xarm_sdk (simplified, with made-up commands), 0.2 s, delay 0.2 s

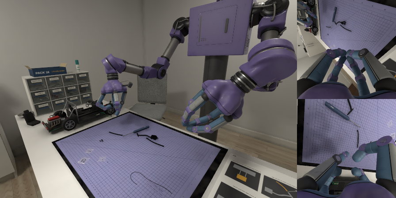R 667 -304 91, 14 20 -97, 86 -51 2, 15, tips 0 0 179, 34 0 132, 0 34 132, -34 0 132. L 678 120 167, 20 -64 -74, -84 28 -47, 9, tips 0 14 179, 13 0 179, 0 -14 179, -14 0 179. Camera 1080 288 390, -72 -62 -31, -65 76 -3
right.set_servo_cartesian([667.3, -304.0, 90.5, 178.8, -14.3, 59.4])
right.set_gripper_position(63)
right.move_thumb(0.0, -0.1, 178.9)
right.move_index(33.8, 0.2, 132.1)
right.move_middle(0.0, 34.1, 131.9)
right.move_ring(-34.5, 0.4, 131.8)
left.set_servo_cartesian([678.1, 119.7, 167.0, -147.6, -28.3, -125.3])
left.set_gripper_position(38)
left.move_thumb(0.0, 14.1, 178.9)
left.move_index(13.3, 0.2, 178.8)
left.move_middle(0.1, -14.2, 178.7)
left.move_ring(-14.3, -0.2, 178.8)

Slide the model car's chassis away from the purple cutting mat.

right.set_servo_cartesian([670.9, -298.8, 89.9, 179.6, -15.1, 60.2])
right.set_gripper_position(62)
right.move_thumb(0.0, 0.1, 179.2)
right.move_index(33.9, 0.3, 132.0)
right.move_middle(0.0, 34.6, 132.5)
right.move_ring(-34.8, 0.4, 132.6)
left.set_servo_cartesian([678.2, 119.7, 167.0, -147.6, -28.4, -125.4])
left.set_gripper_position(35)
left.move_thumb(0.0, 13.9, 179.4)
left.move_index(13.3, 0.3, 178.9)
left.move_middle(0.0, -14.0, 178.6)
left.move_ring(-14.4, 0.3, 179.3)
